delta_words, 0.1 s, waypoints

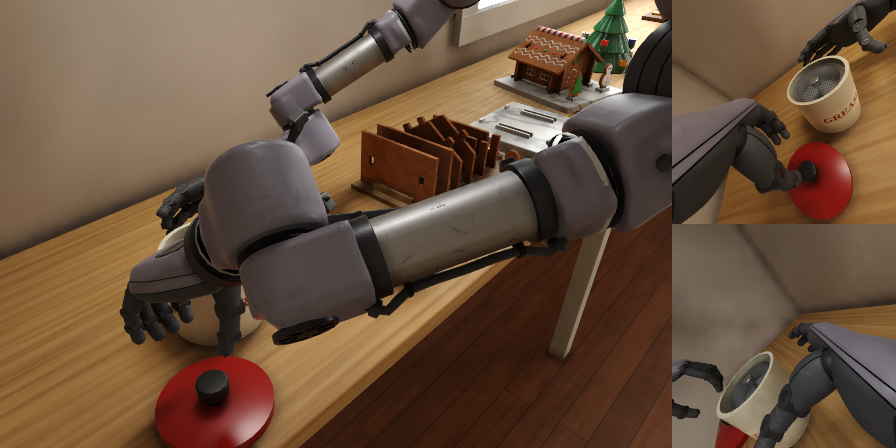R -157 404 596, -6 28 -96, -100 0 6, 96, tips 15 -32 110, 28 126 111, 5 126 112, -18 126 108, -43 119 90. L -138 389 388, -5 100 -1, 83 3 -56, 48, tips 15 -15 125, 23 -78 125, 5 -78 125, -14 -78 121, -35 -78 110. Base. Camera 1321, 0 56 83, 100 1 0

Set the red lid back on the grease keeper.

R away 2t500500500m500499500r500500499l500502498 L right 2 down 13 near 6 tipaway 1 ccw 4 tipright 2 close 1t500499500i500501500m500501500r500500500l500500500 B500500500
